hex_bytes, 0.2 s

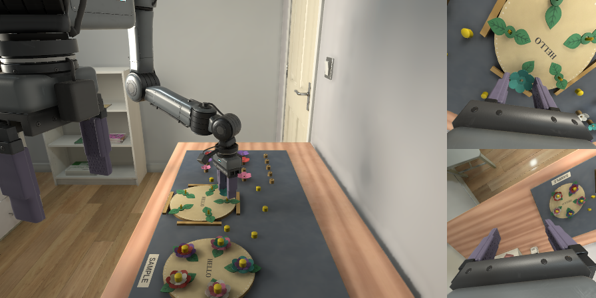R -175 157 297, 0 100 0, 30 0 96, 94. L 5 469 832, 0 100 0, -47 0 88, 49. Base. Camera 530, 0 37 93, 100 1 0

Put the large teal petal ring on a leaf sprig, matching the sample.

80080080080080080000080C7FB8348008008007C0800800800
